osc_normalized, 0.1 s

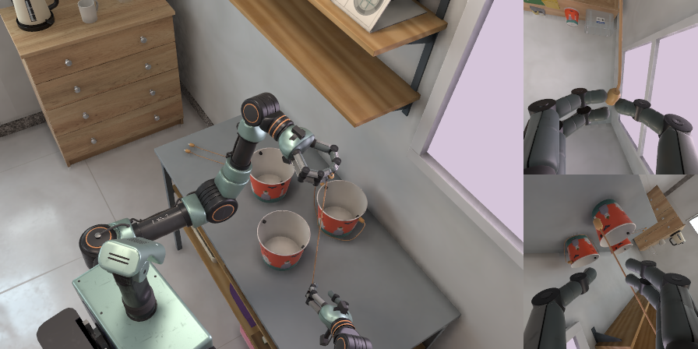R 490 -180 300, 43 76 -49, -67 63 39, 38, tips 0 -28 146, 12 27 147, -12 27 147. L 524 -97 713, 7 -98 -18, 100 7 0, 7, tips 0 13 130, 12 -12 131, -12 -8 130. Base. Camera -88 -508 1576, 44 46 -77, 75 -66 4

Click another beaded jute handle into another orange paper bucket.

[0.000, 0.000, 0.000, 0.000, 0.000, 0.000, 0.40, 0.000, 0.000, 0.000, 0.000, 0.000, 0.000, 0.000, 0.000, 0.000, 0.000, 0.000, 0.000, 0.000, 0.000, 0.000, 0.96, 0.000, 0.000, 0.000, 0.000, 0.000, 0.000, 0.000, 0.000, 0.000, 0.000, 0.000, 0.000]
